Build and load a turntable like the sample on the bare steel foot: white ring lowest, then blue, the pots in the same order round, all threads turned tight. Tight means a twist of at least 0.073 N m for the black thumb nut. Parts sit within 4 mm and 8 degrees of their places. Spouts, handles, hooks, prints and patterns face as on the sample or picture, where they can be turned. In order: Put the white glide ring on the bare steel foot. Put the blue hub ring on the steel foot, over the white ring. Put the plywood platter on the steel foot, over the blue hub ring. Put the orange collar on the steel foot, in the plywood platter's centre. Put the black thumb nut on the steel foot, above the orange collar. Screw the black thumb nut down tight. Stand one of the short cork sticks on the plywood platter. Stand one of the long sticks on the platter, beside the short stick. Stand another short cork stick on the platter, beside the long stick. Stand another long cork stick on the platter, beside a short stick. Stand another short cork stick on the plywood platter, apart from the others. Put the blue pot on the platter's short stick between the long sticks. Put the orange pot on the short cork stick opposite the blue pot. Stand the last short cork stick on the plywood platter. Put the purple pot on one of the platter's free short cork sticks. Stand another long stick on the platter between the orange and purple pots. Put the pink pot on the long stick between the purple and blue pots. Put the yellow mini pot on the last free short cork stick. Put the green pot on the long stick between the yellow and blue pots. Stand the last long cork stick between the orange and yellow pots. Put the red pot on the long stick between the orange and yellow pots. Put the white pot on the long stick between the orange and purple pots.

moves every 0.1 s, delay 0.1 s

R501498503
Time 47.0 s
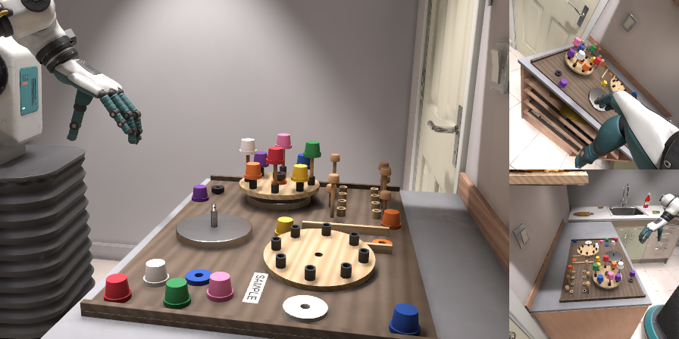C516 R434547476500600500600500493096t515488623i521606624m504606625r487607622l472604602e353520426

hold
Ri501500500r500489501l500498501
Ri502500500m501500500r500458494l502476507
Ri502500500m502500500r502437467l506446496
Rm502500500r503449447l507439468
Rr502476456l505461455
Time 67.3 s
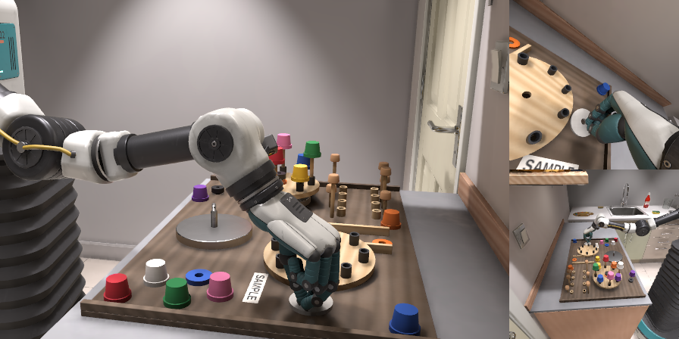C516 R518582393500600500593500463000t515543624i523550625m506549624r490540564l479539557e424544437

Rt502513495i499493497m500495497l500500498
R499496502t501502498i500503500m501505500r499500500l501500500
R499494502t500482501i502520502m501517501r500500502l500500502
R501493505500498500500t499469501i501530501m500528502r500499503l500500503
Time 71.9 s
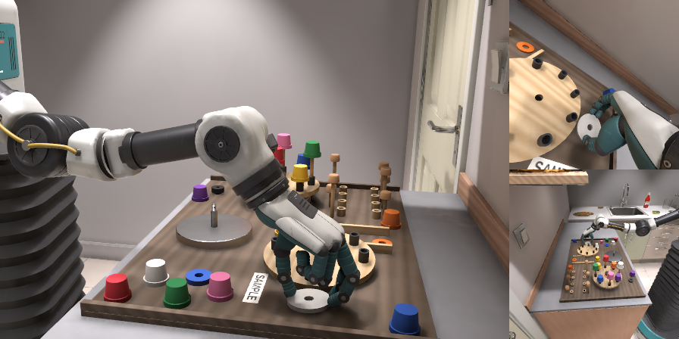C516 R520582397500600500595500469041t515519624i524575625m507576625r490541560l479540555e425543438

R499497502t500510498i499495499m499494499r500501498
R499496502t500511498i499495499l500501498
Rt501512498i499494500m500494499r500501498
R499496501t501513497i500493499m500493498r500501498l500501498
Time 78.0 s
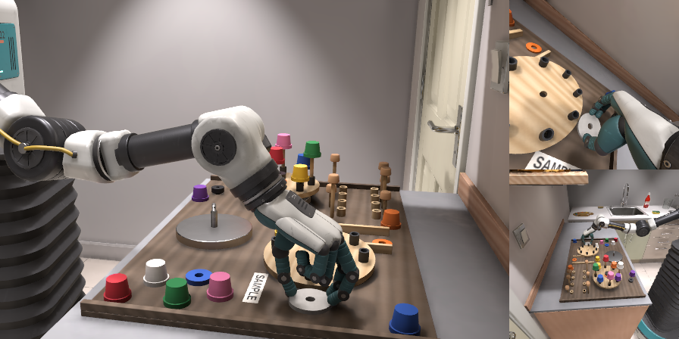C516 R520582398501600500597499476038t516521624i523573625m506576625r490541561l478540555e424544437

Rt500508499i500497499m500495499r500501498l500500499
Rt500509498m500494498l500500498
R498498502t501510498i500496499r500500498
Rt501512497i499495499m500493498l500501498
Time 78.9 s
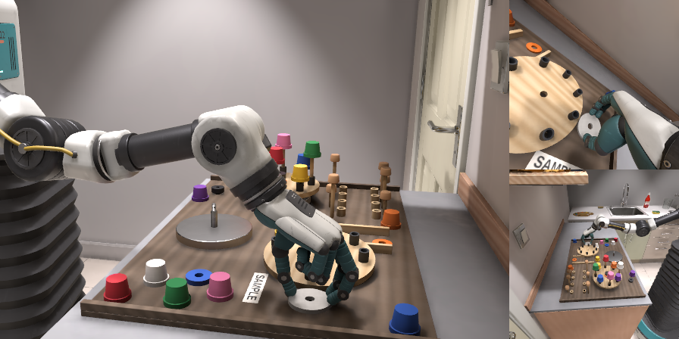C516 R520582398501600500597499476038t515522624i523573625m506576625r490543557l478541552e424544437

R499492501
R498491501
R498492501
hold
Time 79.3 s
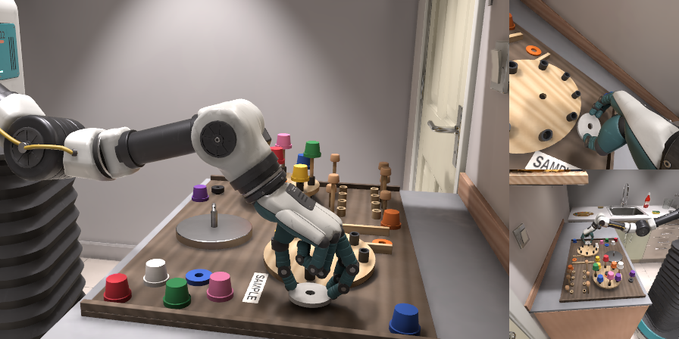C516 R520579398501600500597499476038t515522624i523573625m507576625r490543557l478541552e424544437

hold
hold
R499492502
R497485504500499500500
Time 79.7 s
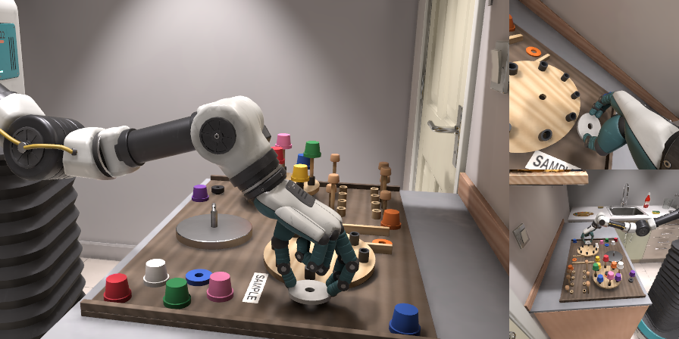C516 R520578398501600500597499476038t515522624i523573625m507576625r490543557l478541552e424544437

R494476510500498500500
R489472517500497500500
R483472526500495500500
R478477534500494500500
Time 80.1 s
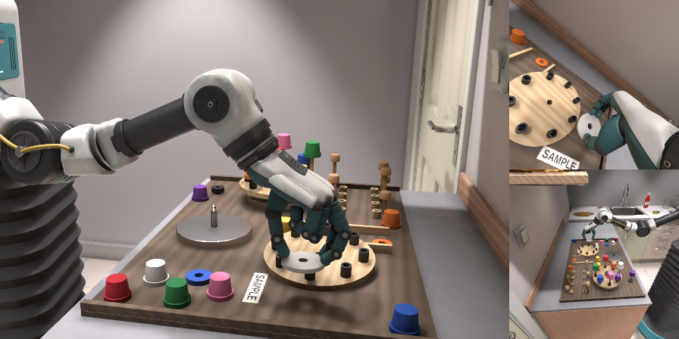C516 R516568405501600499598498480038t515522624i523573625m507576625r490543557l478541552e422547437

R475482540500493500500
R473487543501492501500
R473490544501491501500
R473491544500491501500
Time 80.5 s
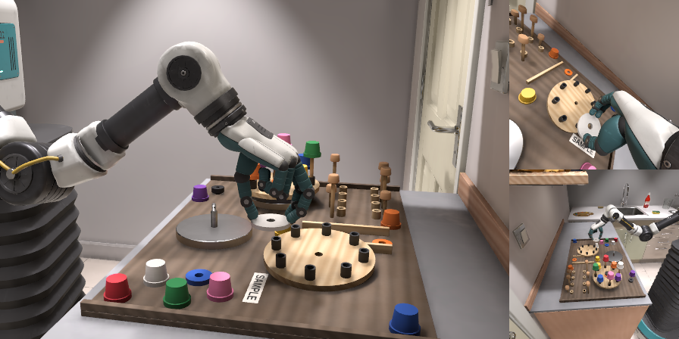C516 R505562422502600500600498491038t515522624i523573625m507576625r490543557l478541552e415557441

R473492545500491501500
R473494545501491501500
R472497545501491501500
R473500544500492501500
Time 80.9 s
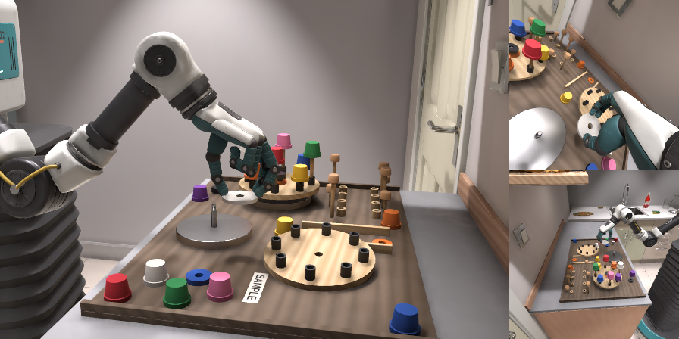C516 R493560441501600500600499504038t515522624i523573625m507576625r490543557l478541552e411564452

R476505539500493501500
R481509532501494501500
R487510521501496501500
R493508511500498501500
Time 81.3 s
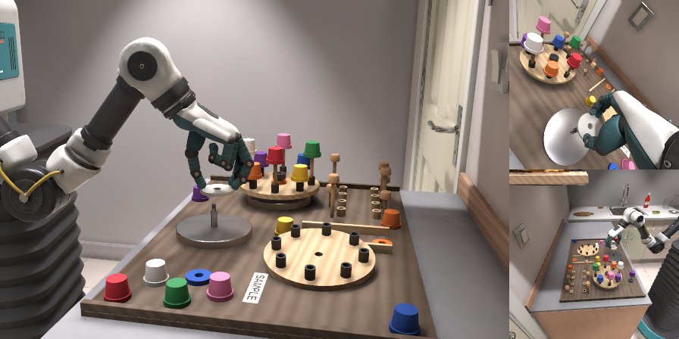C516 R485563455501600500599499513038t515522624i523573625m507576625r490543557l478541552e406569464

R497504505
hold
hold
hold
hold
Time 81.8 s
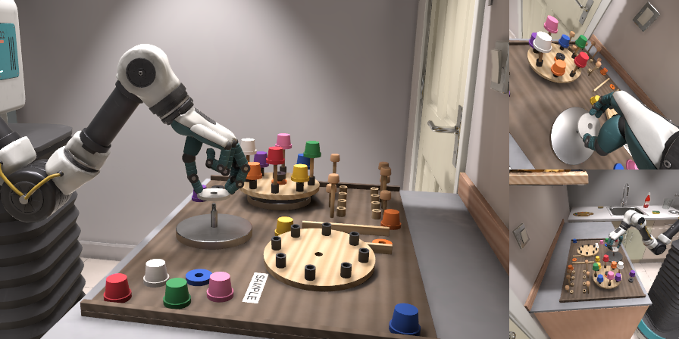C516 R485565456500600500599500514038t515522624i523573625m507576625r490543557l478541552e406570466

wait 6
R499501501
R499504501
R499505501
R499504501
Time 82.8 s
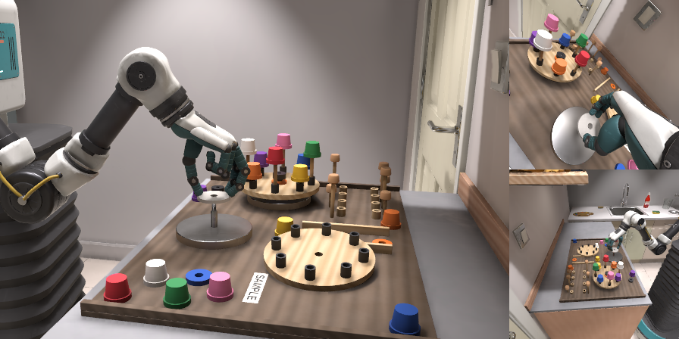C516 R485567456500600500599500514038t515522624i523573625m507576625r490543557l478541552e405571466

R499505501
R499505501
R499505501
R499505501
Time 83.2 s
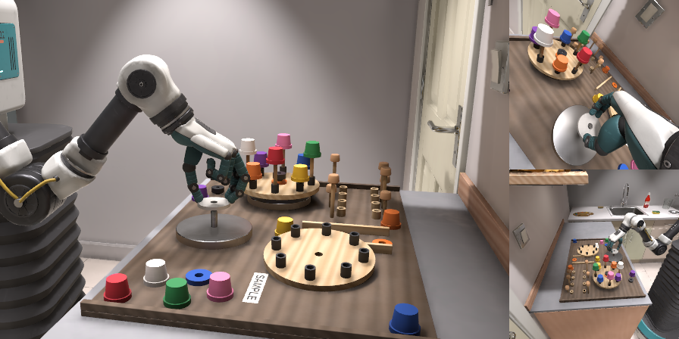C516 R485570456500600500599500514038t515522624i523573625m507576625r490543557l478541552e403572466

R499505501
R499504501
R499504501
R499505501
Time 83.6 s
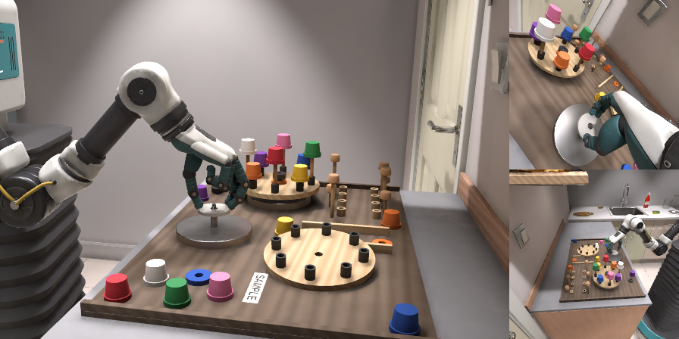C516 R485572455500600500599500514038t515522624i523573625m507576625r490543557l478541552e401573466

R499506501
R499506501
R499505501
R499505501
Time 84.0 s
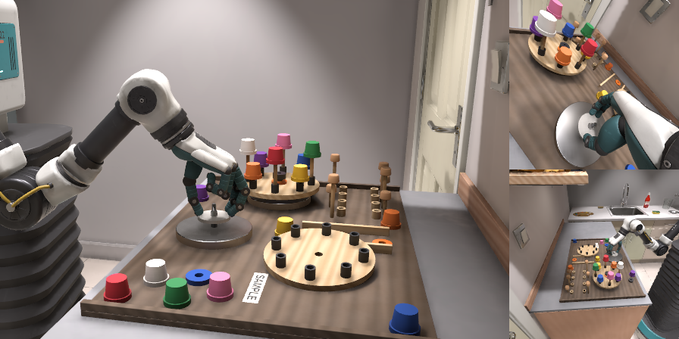C516 R485575455500600500599500514038t515522624i523573625m507576625r490543557l478541552e399574466

R499506501
R499505501
R499503501
R499501501r499500499l500500499
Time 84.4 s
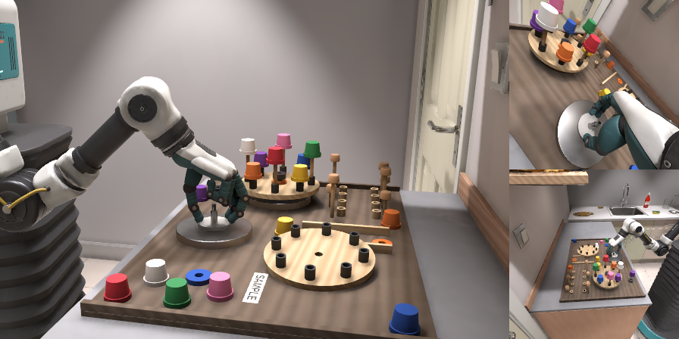C516 R485578455500600500599500514038t515522624i523573625m507576625r490543557l478541552e398574466

Rt501508499i500498500m500496499r500499501l501499501
R499498501t500498501i500504501m500501500r500498504l501498503
Rt500491500i500509500m500505500r500498506l501497506
Rt500489500i500510500m500506500l500499506
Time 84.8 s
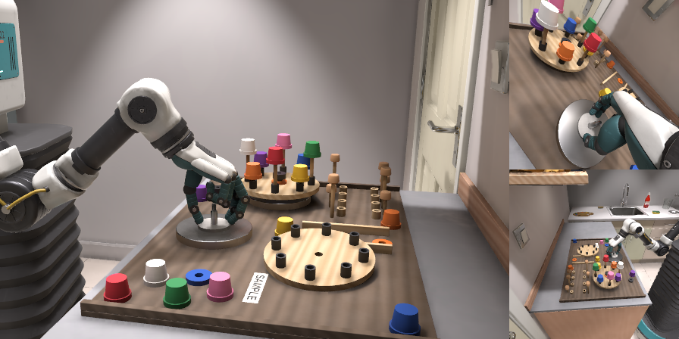C516 R485578455500600500599500514042t515520624i523577625m507578625r490541560l479539555e398574466

Rt500490500i501506500
Rt500496500r500500502l500501503
R499497501r500500502l501500502
R499494498500499499500r500500502
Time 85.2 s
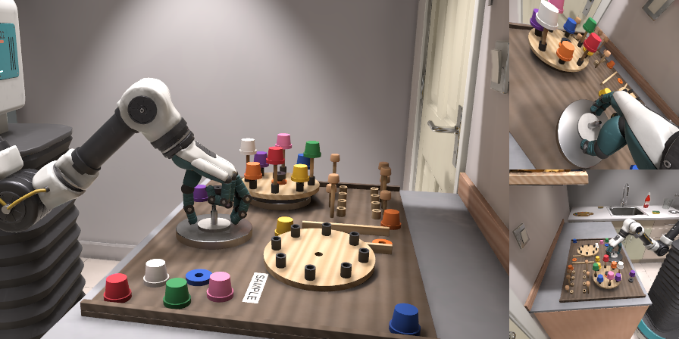C516 R485578455500600500599500514057t515511624i524583625m507582625r490540564l478539559e398574466

R499491492500498499500t500506500i500494500m500494500r500500502
R498488482500495500500t500508500i500489500m500489500
R497486472500493500500t500503500i499499500m500499500
R497488462500491500500t500509499i499497499m500498499r500500499l500500498
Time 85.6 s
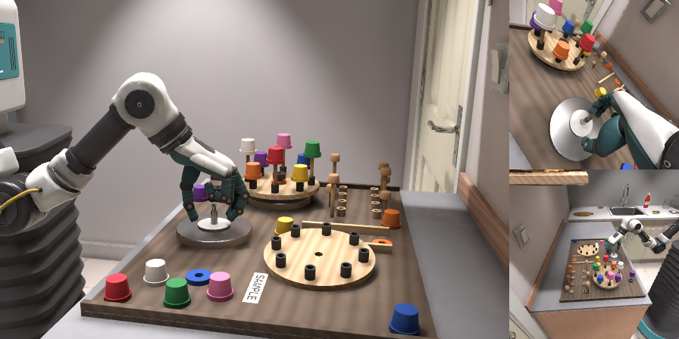C516 R484574448501600500598499520043t515517624i524575625m507575625r490540566l479539560e398573452

R497492456500489500500t500503500i500497500m500497500r500500501l500500499
R496497454500488500500t500503500m500496500r500500501
R496500454500488500500t500501501m500496501r500500501l500500501
R496502459501489500500t500506500i500498500m500498500r500500499l501500500
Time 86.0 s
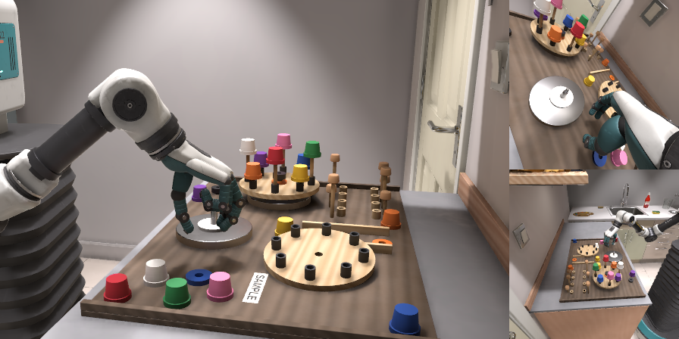C516 R483573427500600500593500537037t515521624i524572625m507573625r490540566l479539559e392563423

R497502463501491499500t500501500i500499500r500499500l500500501
R498502473500494499500r500499500
R498501484500496500500r500500501
R499500494r500501500
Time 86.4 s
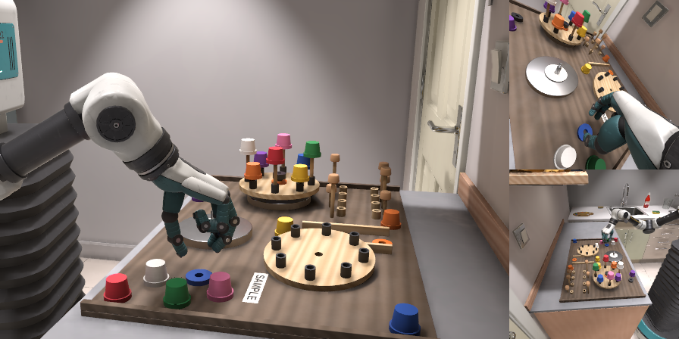C516 R482575414500600500588500547035t515522624i524572625m507572625r490540566l478539560e388555412

R499499499
hold
hold
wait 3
R500504501499499499500
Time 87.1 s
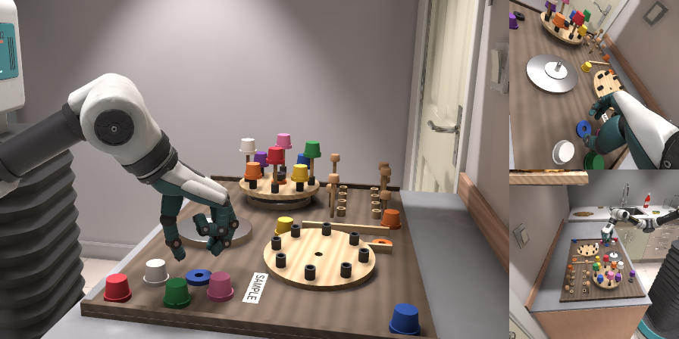C516 R482575414500600501588500547035t515522624i524572625m507571625r490540566l478539560e388555411

R500510501
R499512501
R499511501
R499509501
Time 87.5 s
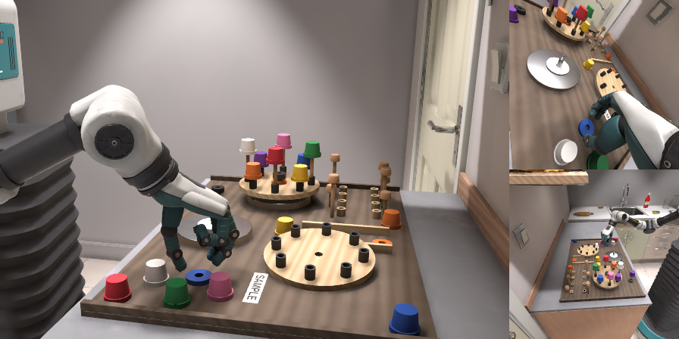C516 R482580414501600500588499548035t515522624i524572625m507571625r490540566l478539560e387556413

R499506501
R499503501
R499501501
hold
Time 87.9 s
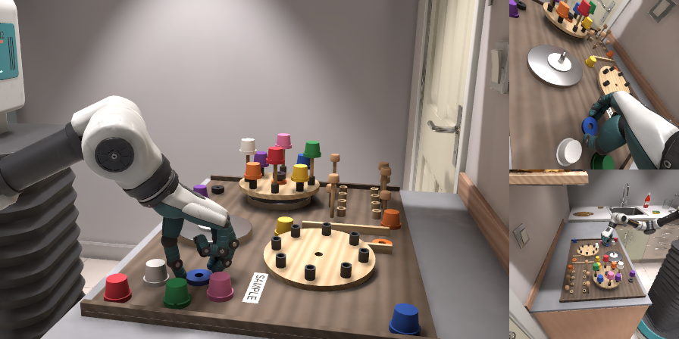C516 R482583414501600500588499548035t515522624i524572625m507571625r490540566l478539560e386557414

hold
Rt500504500i500495500m500496500
hold
Rt500504500i500495500m500496500
Rt500501500i500499500m499500500
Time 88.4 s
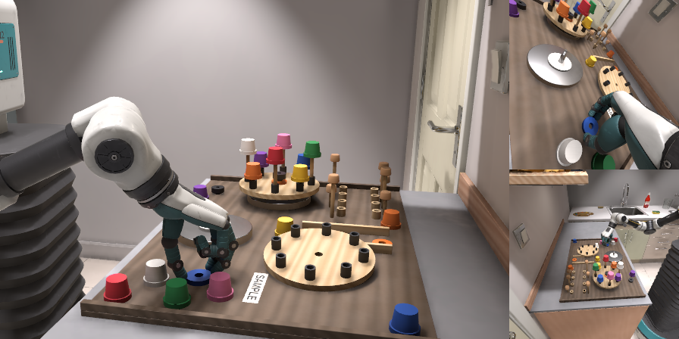C516 R482583414501600500588499548031t515523624i524568626m507569625r490540566l478539560e386557414

Rt500507499i499497499m500498499r500500499l501500499
R500499501t501508498m500497499r500500497l501500497
Rt501508498i499496499m500496499
Rr500500497
R499498501r500501498l500501498
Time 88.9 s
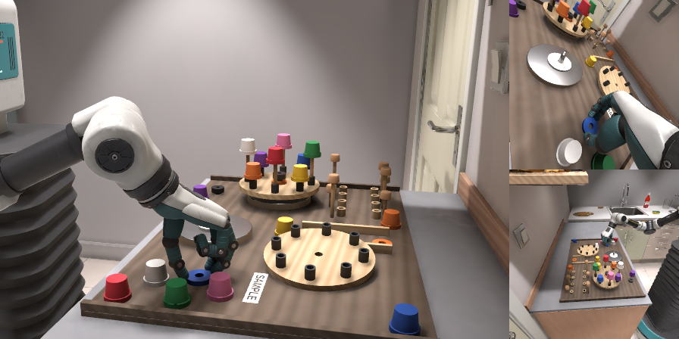C516 R482583414501600500588499548028t515525624i524567625m506569625r490540563l479539557e386557414

hold
R499497501t500506499
hold
hold
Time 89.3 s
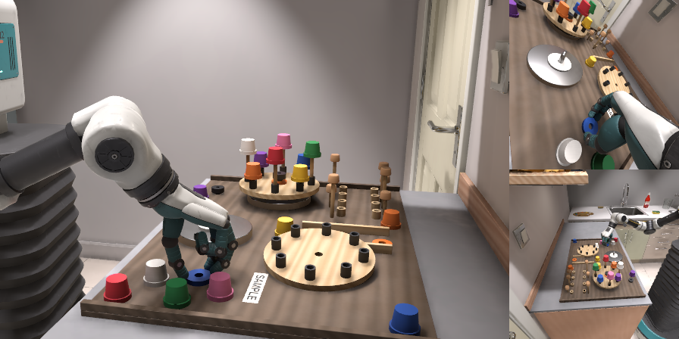C516 R482582414501600500588499548028t515525624i523567625m506568625r490541562l479540556e386557413

Rt500507499r500500499
R500497501
hold
Rm500496499
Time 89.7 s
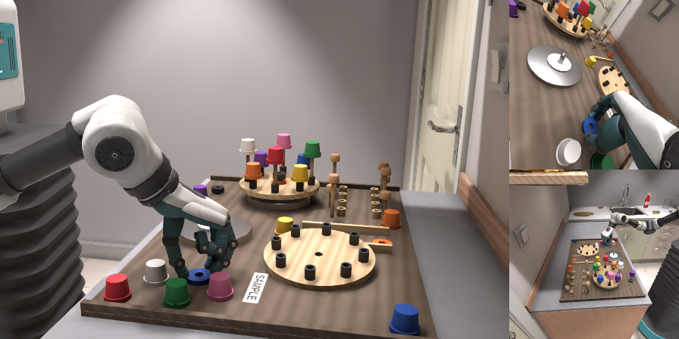C516 R482582414501600500588499548023t515528624i523565625m506567625r490541561l479540556e387557414

R499498501t501505499i500497499
Rt501505499m500496499r500500499l500500499
Rt501504499i500499500m500497499r500501497l500500498
Ri500499500
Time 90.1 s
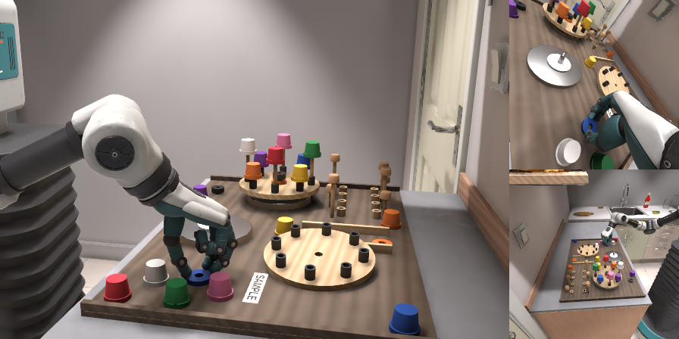C516 R482582414501600500588499548021t515529624i523563624m506567625r490541560l479540555e387557413

Rt500506499i500498500m500496499r500501497l500501498
Rt500508498i500497499m500495498l500501498
Rr499501498
Rt501508498l500501498
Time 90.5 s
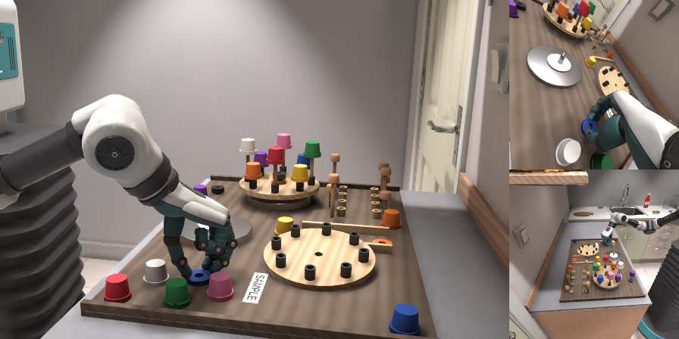C516 R482582414501600500588499548021t515529624i524563624m507567625r490542557l478541552e387557413

R499498501
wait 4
R499497502
hold
R499498501
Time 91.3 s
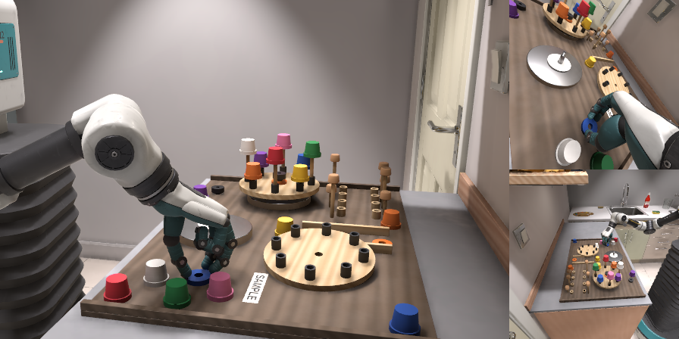C516 R482582414501600500588499548021t515529624i524562624m507567625r490543556l478542551e386557413

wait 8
R500497501
R500497501499499500500
R500497501
R499496501
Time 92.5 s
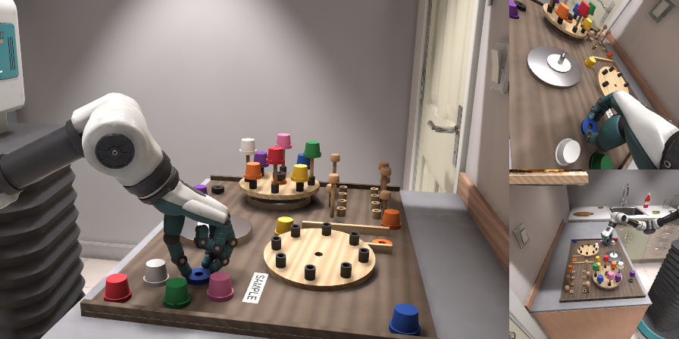C516 R482581414501600499588500548021t515529624i524562624m507567625r490543556l478542551e387557414

R499494501
R499493501
R500490504500501499500
R500487509500502500500
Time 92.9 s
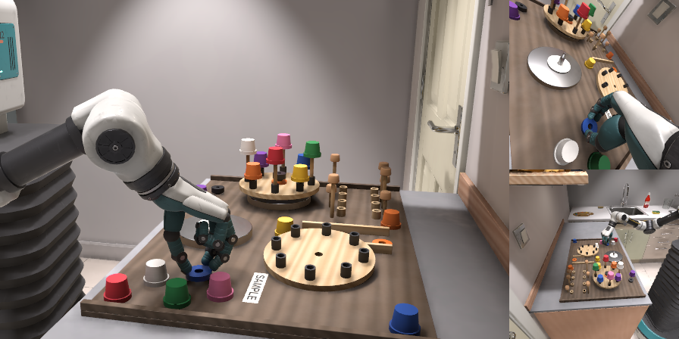C516 R482579414501600499588500548021t515529624i524562624m507567625r490543556l478542551e387556413

R500483518500504500500
R501478529500507500500
R501478539500509500500
R502479546500511500500t501509497
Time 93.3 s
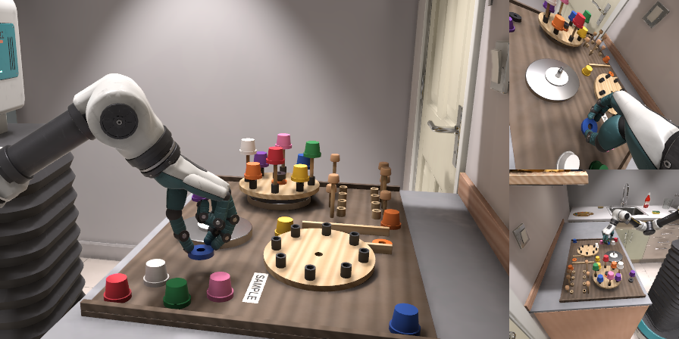C516 R483572423501600499591499541021t515529624i524562624m507567625r490543556l478542551e391561421

R502482549500512501500t501511497i499496499m499494498
R502486549500511501500t501512497m499493498
R503490547500511501500t501513497i499495499
R502493542500510500500t501513496
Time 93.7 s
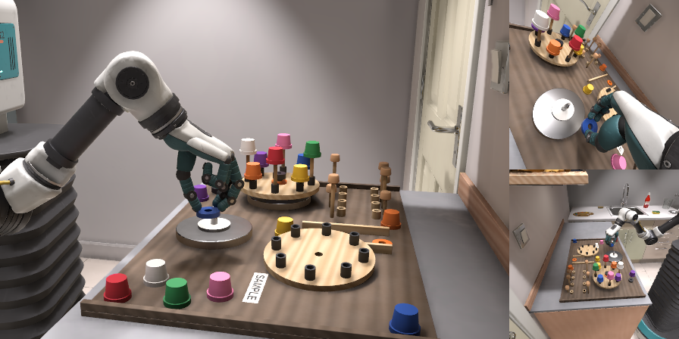C516 R484566444501600500597499525021t515529624i523563624m506567625r490543556l478542551e403569450

R500495530499507500500
R500497519499504501500t501510497i499496499m500494498
R500499509500502501500t501508498i500497499r500500499
R499499503t501507498m500495498
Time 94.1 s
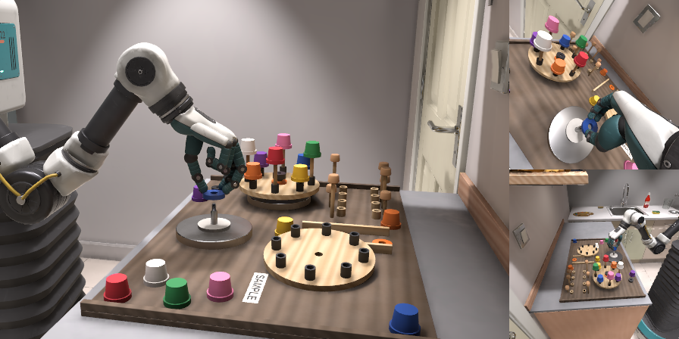C516 R485564456500600499599500515020t515530624i523563625m506567625r490543556l478542551e406570465

hold
hold
hold
hold
hold
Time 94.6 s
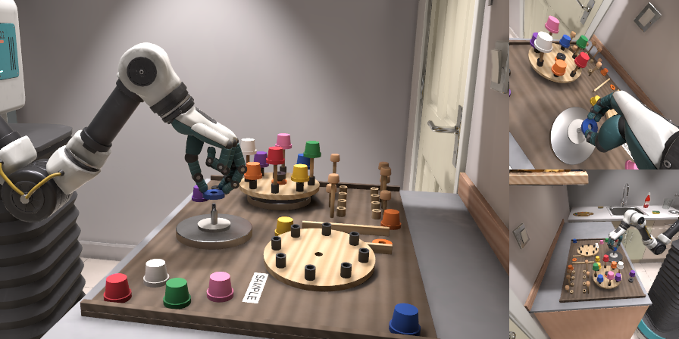C516 R485564456500600499599500515021t515529624i524562625m506567625r490543556l478542551e406570466

R499501501
R499503501
R499504502
R499504502
